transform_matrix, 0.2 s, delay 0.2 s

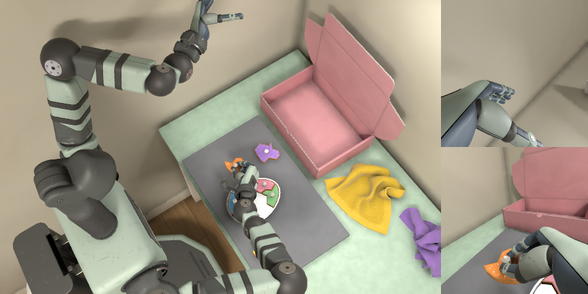R 453 88 99, -12 80 -58, 99 15 0, 4, tips 12 26 105, 14 50 106, 5 37 60, -8 34 53. L 565 245 646, 97 -19 15, -18 -98 -6, 81, tips 13 10 103, 18 -89 104, 3 -89 105, -11 -90 102. Camera 205 -410 1473, 16 39 -91, 85 -52 -8
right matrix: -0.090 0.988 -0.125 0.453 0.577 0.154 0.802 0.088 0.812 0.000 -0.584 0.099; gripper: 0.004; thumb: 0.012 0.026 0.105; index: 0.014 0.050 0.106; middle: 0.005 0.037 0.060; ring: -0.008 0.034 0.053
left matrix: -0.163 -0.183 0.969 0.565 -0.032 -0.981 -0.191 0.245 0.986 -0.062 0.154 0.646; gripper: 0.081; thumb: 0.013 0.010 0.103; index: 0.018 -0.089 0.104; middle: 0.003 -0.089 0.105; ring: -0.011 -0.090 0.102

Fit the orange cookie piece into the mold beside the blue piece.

right matrix: -0.261 0.895 -0.361 0.426 0.523 0.445 0.726 0.012 0.811 0.001 -0.585 0.094; gripper: 0.000; thumb: 0.013 0.030 0.104; index: 0.014 0.046 0.105; middle: 0.005 0.036 0.060
left matrix: -0.163 -0.183 0.969 0.565 -0.032 -0.981 -0.190 0.245 0.986 -0.062 0.155 0.646
